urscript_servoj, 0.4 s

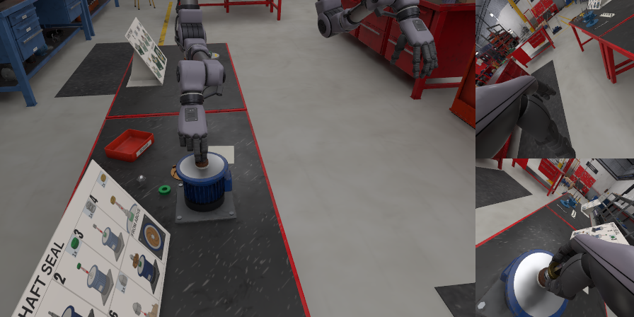R joints 10 5 82 -3 -56 13, 539 -327 979, -1 0 -100, 98 -20 -1, 20, tips 15 30 123, 22 65 125, 5 63 125, -11 40 62, -27 38 56. L joints 14 12 109 11 -86 4, 532 326 1150, 0 0 -100, -100 0 0, 96, tips 15 12 123, 26 -105 124, 5 -106 125, -16 -106 122, -40 -102 103. Torso joints 699. Base. Camera 1353 -480 1520, -79 25 -56, 31 95 -1
servoj([0.1665, 0.0848, 1.4299, -0.0596, -0.9723, 0.2318]) # right
rq_move(203) # right
set_thumb([0.015, 0.030, 0.123]) # right
set_index([0.022, 0.065, 0.125]) # right
set_middle([0.005, 0.063, 0.125]) # right
set_ring([-0.011, 0.040, 0.062]) # right
set_little([-0.027, 0.038, 0.056]) # right
servoj([0.2362, 0.2060, 1.9107, 0.1895, -1.4946, 0.0685]) # left
rq_move(0) # left
set_thumb([0.015, 0.012, 0.123]) # left
set_index([0.026, -0.105, 0.124]) # left
set_middle([0.005, -0.106, 0.125]) # left
set_ring([-0.016, -0.106, 0.122]) # left
set_little([-0.040, -0.102, 0.103]) # left
set_torso([0.699])
set_base([0.000, 0.000, 0.0000])

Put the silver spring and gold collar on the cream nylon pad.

servoj([0.1694, 0.0957, 1.5896, -0.0433, -1.1350, 0.2208]) # right
rq_move(242) # right
set_thumb([0.017, 0.046, 0.119]) # right
set_index([0.021, 0.056, 0.123]) # right
set_middle([0.005, 0.056, 0.122]) # right
set_ring([-0.011, 0.041, 0.058]) # right
set_little([-0.027, 0.038, 0.053]) # right
